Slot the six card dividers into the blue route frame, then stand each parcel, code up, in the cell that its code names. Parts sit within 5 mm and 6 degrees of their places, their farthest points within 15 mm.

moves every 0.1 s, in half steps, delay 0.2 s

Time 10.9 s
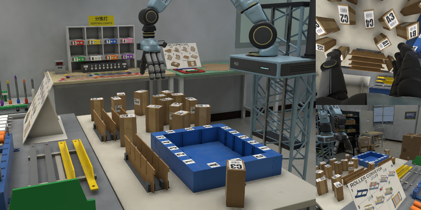C515 R488569669500600500543500410152t500408676i530590678m500590678r470590678e567420696

hold
B499500506
B496500520
R501500497 B492500538
B489500551
B488499556
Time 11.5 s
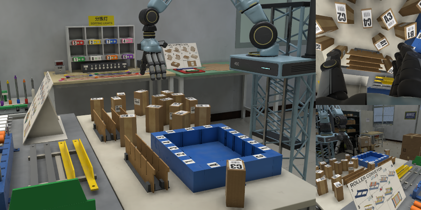C515 R489569664500600499547499411152t500408676i530590678m500590678r470590678e567420695

B489499551
B492500538
B496500519
hold
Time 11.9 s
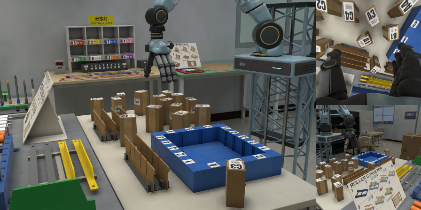C515 R499569643500600500559500419152t500408676i530590678m500590678r470590678e571420685

R497500504
hold
hold
hold
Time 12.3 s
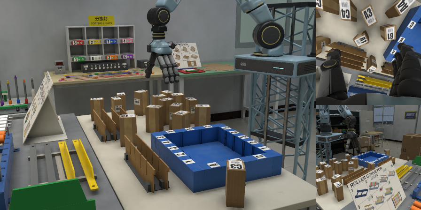C515 R500569640500600500561500421152t500408676i530590678m500590678r470590678e572420683

R496496488500496500500t500501500i500499500m500499500r500499500
R493494472500490500500t500504500i500496500m500496500r500496500
R487500444499482498500t500507500i500492500m500492500r500492500
R483510417499472498500t500510500i500490500m500490500r500490500
R476518389497464499500t500510499i500490499m500490499r500490499
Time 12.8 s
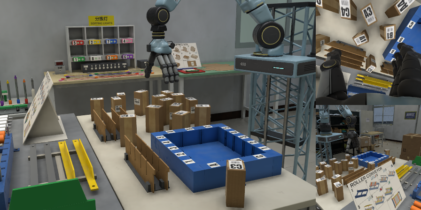C515 R499569638500600500563500422152t500409676i530588678m500588678r470588678e571420682

R472524373496458497500t500509499i500490499m500490499r500490499
R471528365498456496500t500507500i500490500m500490500r500490500
R469532366499456498500t500506500i500490500m500490500r500490500
R471532365497456499500t500507500i500489500m500489500r500489500
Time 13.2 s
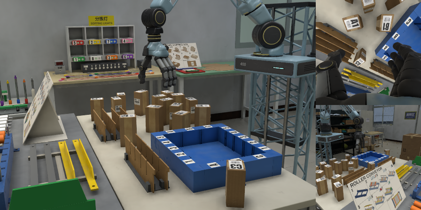C515 R495571617502600498580498440131t500421676i530575678m500575678r470575678e561428676

R471532367496456497500t500508500i500489500m500489500r500489500
R470532368496456497500t500508499i500488500m500488500r500488500
R471534365499456498500t500508499i500488500m500488500r500488500
R471532365499454498500t500509500i500488500m500488500r500488500
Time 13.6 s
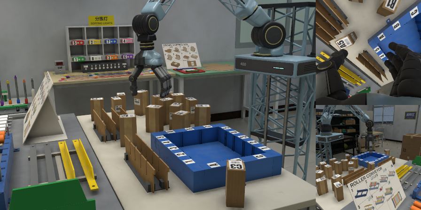C515 R488578590505600499595495468111t500428676i530563678m500563678r470563678e547443663

R472534364499456498500t500509500i500489500m500489500r500489500
R471536369497458499500t500510500i500489500m500489500r500489500
R474534377497460499500t500511500i500488500m500488500r500488500
R477532391500464500500t500511500i500488500m500488500r500488500
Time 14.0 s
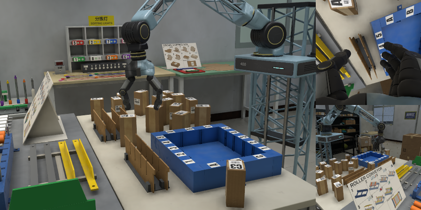C515 R482585562508600501600492500088t500438676i530549678m500549678r470549678e537463645

R479530408500470500500t500510500i500488500m500488500r500488500
R483528430498476501500t500511500i500488500m500488500r500488500
R487524448498482501500t500511500i500488500m500488500r500488500
R492526470499490503500t500512500i500488500m500488500r500488500
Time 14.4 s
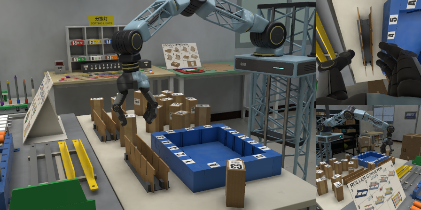C515 R478592539510599503596490526062t500449676i530535678m500535678r470535678e535485626

R496530484t500512500i500490500m500490500r500490500
R496528497t500512500i500495500m500495500r500495500
R498522501t500512500i500496500m500496500r500496500
Rt500512500i500498500m500498500r500498500
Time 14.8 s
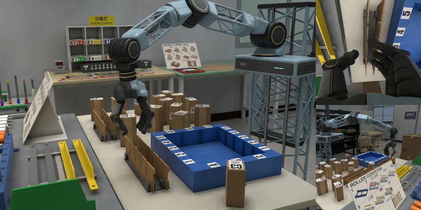C515 R476598531509600504594490534036t500462676i530521678m500521678r470521678e536496618

Ri500499500m500499500r500499500
R500498500t500507498i500496499m500496499r500496499
Rt500501500i500499500m500499500r500499500
R500502500t500503500i500498500m500498500r500498500
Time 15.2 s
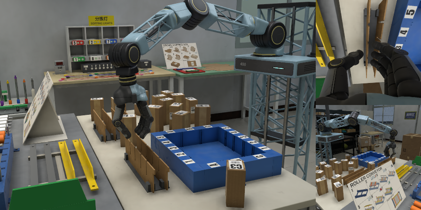C515 R476600531509600503594491534020t500475676i530518678m500518678r470518678e535497618

R502512499t500504500
R504524498t500504500
R505544497i500499500m500499500r500499500
R504558496t500505498i500496499m500496499r500496499
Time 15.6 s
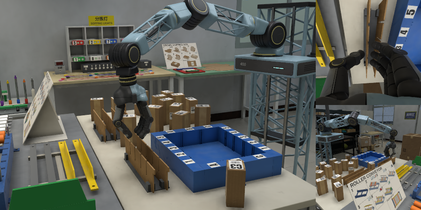C515 R476601531509600503594491534014t500478676i530516678m500516678r470516678e535497618

R504560498t500500501i500500501m500500501r500500501
R502550499t500501500i500499500m500499500r500499500
R500532500t500507498i500496499m500496499r500496499
R501522502t500502501i500497500m500497500r500497500
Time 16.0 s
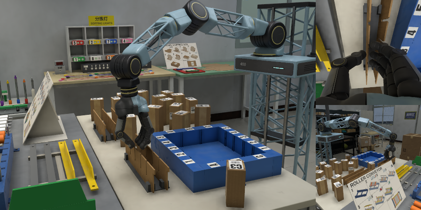C515 R477612531509600504594490534008t500482675i530514678m500514678r470514678e535504616

R500510500t500503501i500495500m500495500r500495500
Rt500502501i500496500m500496500r500496500
Rt500504500i500495500m500495500r500495500
Rt500506498i500498499m500498499r500498499
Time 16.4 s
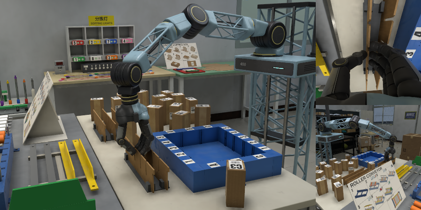C515 R477617531509600503594491534003t500484676i530511678m500511678r470511678e535507615

Rt500514493i500494497m500494497r500494497
Rt500522488i500490494m500490494r500490494
R500498500i500489495m500489495r500489495
R500486500t500522489i500489495m500488495r500488495
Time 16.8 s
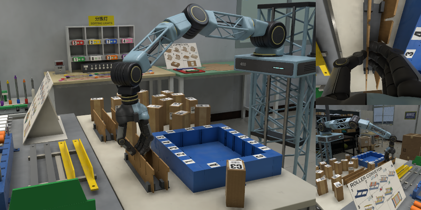C515 R477617531509600503594491534000t500486676i530509678m500509678r470509678e535507615

R500468500
R500444500
R500422500
R501398502500502500500
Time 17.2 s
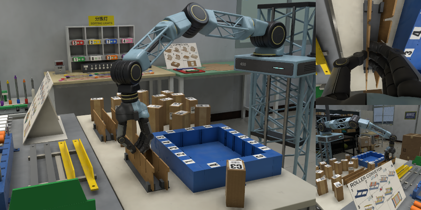C515 R477614531509600503594491534000t500487675i530509677m500509677r470509677e535505616

R505378502500506500500e507430523
R516372505500518500500
R529378508500532500500
R546400515502550499500
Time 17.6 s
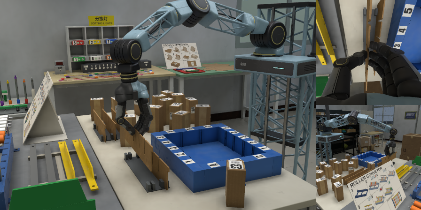C515 R477595531508600503594491532000t500487675i530509677m500509677r470509677e536492619

R561426519501566497500
R569462521501576497500
R572488524502580499500
R575504525501582497500
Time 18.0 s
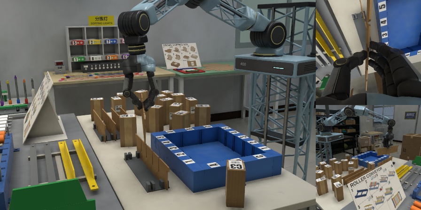C515 R486574533509600500600491500000t500487675i530509677m500509677r470509677e541472626

R576508522501582497500
R577510524501584497500
R580510525501586497500
R581510524501588497500
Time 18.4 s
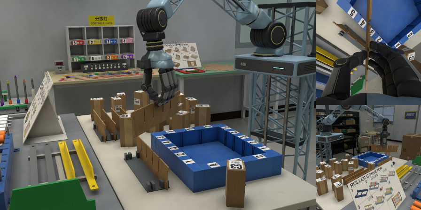C515 R499573537508600496587491451000t500487675i530509677m500509677r470509677e549455631

R581510524501590497500
R581512524501590497500
R582510526501588497500
R582510526501588497500
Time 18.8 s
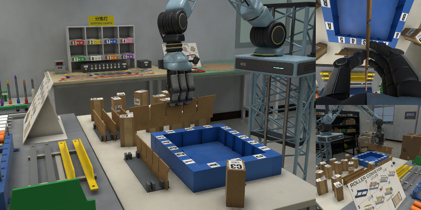C515 R517576543505599492534490407000t500487675i530509677m500509677r470509677e562441631

R581512524501588497500
R580514522502588499500
R579516523500586500500
R579516523500584500500
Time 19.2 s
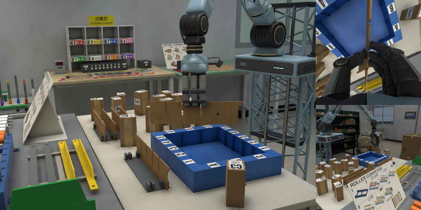C515 R534578548501599489472490404000t500487675i530509677m500509677r470509677e577431628

R572520522499578498500
R563524518499568498500
R549528513500556500500
R539530512500544500500
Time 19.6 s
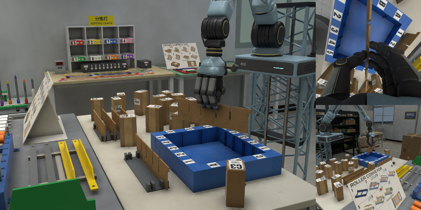C515 R550582553496599490423490437000t500487675i530509677m500509677r470509677e594425622

R526538507500526500500
R512542505502512499500
R501536502
R500524500
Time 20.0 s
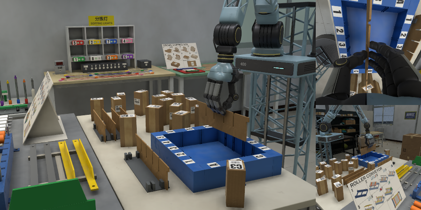C515 R558588555493599491407490465000t500487675i530509677m500509677r470509677e602425616

R500512500
hold
hold
hold
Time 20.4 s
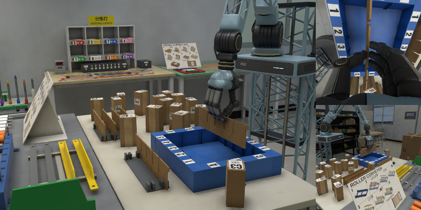C515 R559594555493599492406491466000t500487675i530509677m500509677r470509677e600428612

R504508503498500501500
R506516504
R506518504498500501500
R503516501
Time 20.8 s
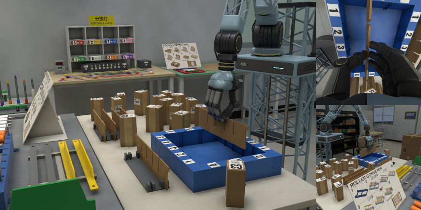C515 R559595555493599492406490466000t500487675i530509677m500509677r470509677e600429612

R500512504
R499508507
R497504508
R497504508
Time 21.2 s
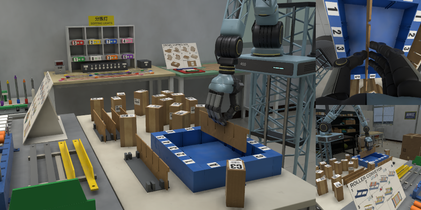C515 R560598556493599491406490466000t500487675i530509677m500509677r470509677e599430610

R497508504503500501500
R501512497505500502500
R503516496506500504500
R503518496506500504500
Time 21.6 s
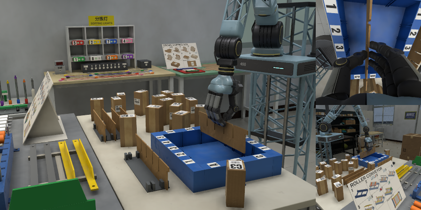C515 R559599557492599491406490466000t500487675i530509677m500509677r470509678e599431610

R502518495
R500516496503500501500
R501512497
hold
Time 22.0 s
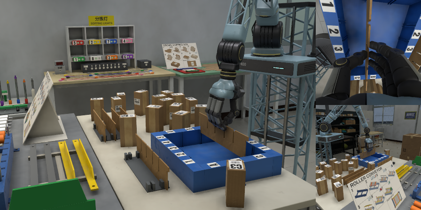C515 R560603556491599495407490466000t500487675i530509677m500509677r470509678e601434605

hold
hold
R500512500
R500526500
R500540500
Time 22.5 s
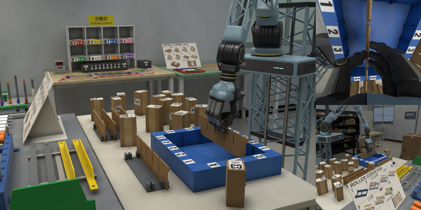C515 R560605556491599496407490466000t500487675i530509677m500509677r470509678e601435603

R500544500
R501542502
R500532500
R500522500
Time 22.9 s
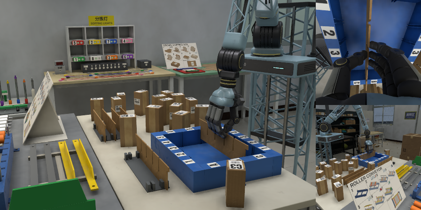C515 R560610556491599496407490466000t500487675i530509677m500509677r470509678e599440599

R500516500
hold
hold
hold
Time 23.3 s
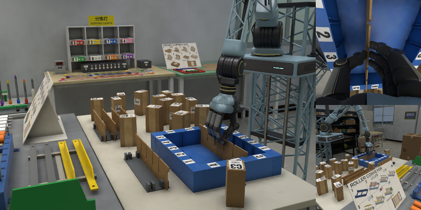C515 R560617556491599496407490466000t500487675i530509677m500509677r470509678e597443596

R500502500
Rt500516493i500492497m500491496r500491496
Rt500505498i500497499m500497499r500497499
Rt500499500i500501500m500501500r500501500
hold
Rt500499500i500501500m500501500r500501500
Ri500501500m500501500r500501500
Rt500497500i500503500m500503500r500503500
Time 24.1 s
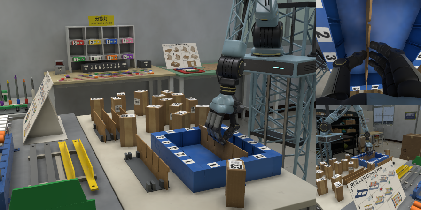C515 R560617556491599496407490466001t500485675i530510678m500510678r470510678e597444596

Rt500495500i500506500m500507500r500507500
Rt500494500i500506500m500506500r500506500
Rt500497500
hold
hold
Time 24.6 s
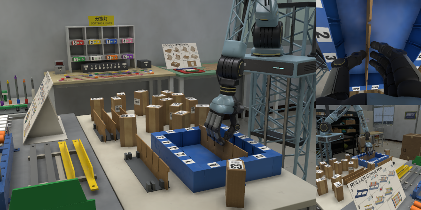C515 R560618556491599496407490466011t500481675i530515678m500516678r470516678e597444596

hold
R500486500
R500470500
R498444501
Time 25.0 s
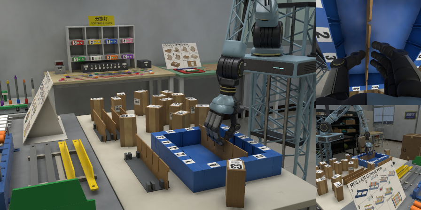C515 R560618556491599496407490466014t500480675i530517678m500517678r470517678e597444596

R496426500
R479424493
R457436486
R423458471
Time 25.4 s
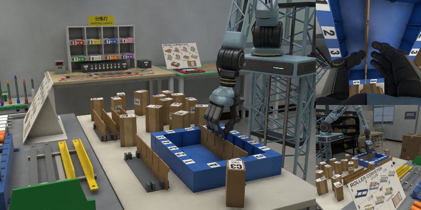C515 R559607555490599496407489466014t500480675i530517678m500517678r470517678e600437601

R398474462
R380484457
R375488455
R372488454500500500500
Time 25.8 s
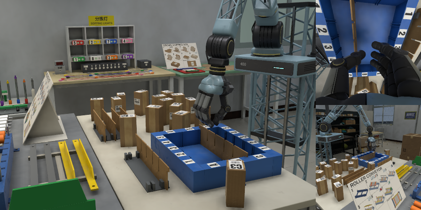C515 R545597550491599496407490466014t500480675i530517678m500517678r470517678e596435606

R374488453
R375490455
R382490456
R396494462
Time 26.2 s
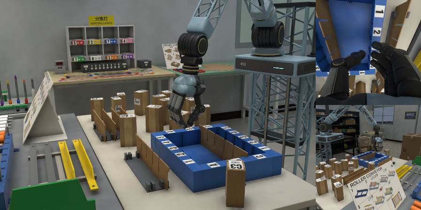C515 R520595541491600497407491466014t500480675i530517678m500517678r470517678e583445603

R411498469
R432502476
R450506480
R472518489
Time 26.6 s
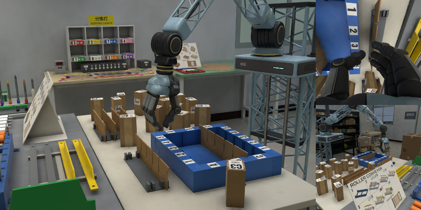C515 R498593533492600497407491466014t500480675i530517678m500517678r470517678e571457601

R489526496
R497528499
R500520500
R500512500
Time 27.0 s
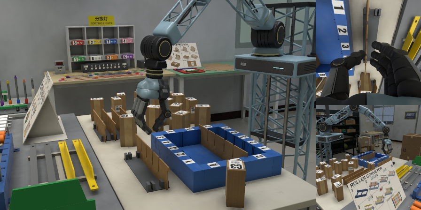C515 R490597530491600496407491466014t500480675i530517678m500517678r470517678e567464599

hold
hold
hold
hold
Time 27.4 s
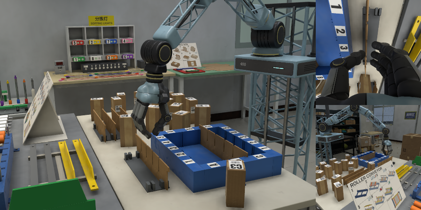C515 R490600530491600496407490466014t500480675i530517678m500517678r470517678e566466599

R500512500i500499500m500499500r500499500
R501528502i500500501
R503550501t500506498i500497499m500497499r500497499
R502562499500502500500t500502500i500499500m500499500r500499500
R500564500t500503499i500498499m500498499r500498499
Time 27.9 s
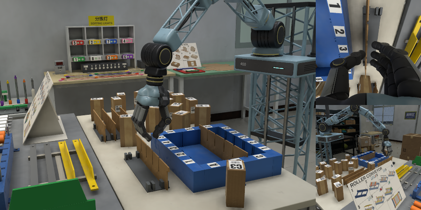C515 R490602530491600496407490466013t500480675i530517678m500517678r470517678e566467598

R500554500t500507498i500495499m500496499r500495499
R501536502t500500501i500498500m500498500r500498500
R500522500t500502502i500497501m500497501r500497501
Rt500501502i500497501m500498501r500497501
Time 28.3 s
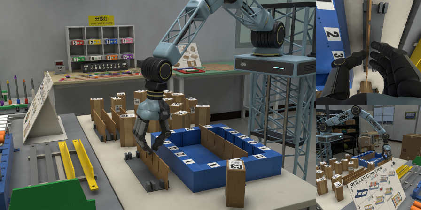C515 R490614530491600497406490467007t500484674i530515677m500514677r470514677e563475595

Rt500503501m500496501
Rt500505500i500495500m500495500r500495500
Rt500500499i500495500m500495500r500499500
Rt500509496i500496498m500496498r500496498
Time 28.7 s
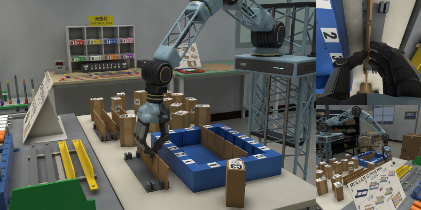C515 R490617530491600496406490467003t500486676i530511678m500512678r470511678e563477595

Rt500518491i500492496m500493496r500492496
R500498500t500525487i500490494m500490494r500488494
R500486500t500523488r500489495
R500470500i500489495m500489495r500488495
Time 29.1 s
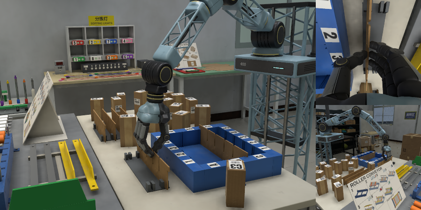C515 R490617530491600496406490467000t500487675i530509678m500509678r470510678e563477595

R501444502
R501424502t500522489
R503406501
R508402503
